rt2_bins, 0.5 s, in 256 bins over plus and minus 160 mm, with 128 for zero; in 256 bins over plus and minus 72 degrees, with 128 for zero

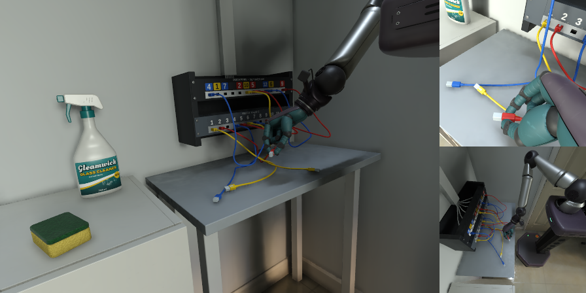R 404 120 879, -14 45 -88, 96 27 -1, 0, tips 16 37 123, 17 57 125, 7 45 63, -10 43 56, -22 42 51. Base. Camera -40 586 1031, 82 -53 -20, -56 -83 -8

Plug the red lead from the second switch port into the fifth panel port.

0 143 116 168 132 128 84 255 128 128 128 128 127 128 128 128 128 128 128 128 128 128 128 128 128 128
